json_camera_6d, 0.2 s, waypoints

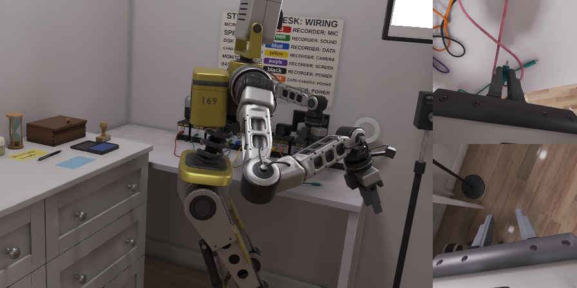R 422 164 1287, 38 86 34, 20 28 -94, 41. L 353 46 1855, -14 96 23, 60 26 -75, 11. Base. Camera 1346, 8 -96 -26
{"right": {"position": [0.422, 0.164, 1.287], "rotation": [0.901, -0.429, 0.067, 0.202, 0.278, -0.939], "gripper": 0.041}, "left": {"position": [0.353, 0.046, 1.855], "rotation": [0.786, -0.035, 0.618, 0.604, 0.261, -0.753], "gripper": 0.011}, "base": [0.000, 0.000, 0.000]}

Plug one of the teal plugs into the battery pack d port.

{"right": {"position": [0.422, 0.164, 1.286], "rotation": [0.900, -0.430, 0.069, 0.207, 0.282, -0.937], "gripper": 0.041}, "left": {"position": [0.349, 0.045, 1.853], "rotation": [0.732, -0.143, 0.666, 0.678, 0.244, -0.693], "gripper": 0.006}, "base": [0.000, 0.000, 0.000]}
